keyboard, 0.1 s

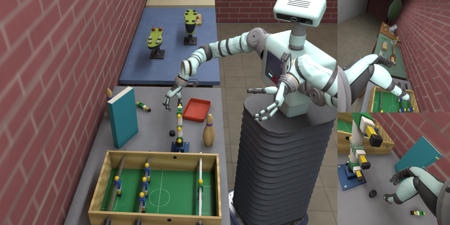R -7 1029 1400, 6 99 -14, -93 0 -38, 36, tips 13 16 104, 20 64 105, 5 65 105. L 241 651 895, -96 27 2, -6 -29 96, 81, tips 13 10 103, 18 -89 104, 3 -89 105. Base. Camera 1185, -2 60 80, 100 3 0

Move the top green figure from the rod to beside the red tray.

R> d5 r20 s6 k1 e4 z2
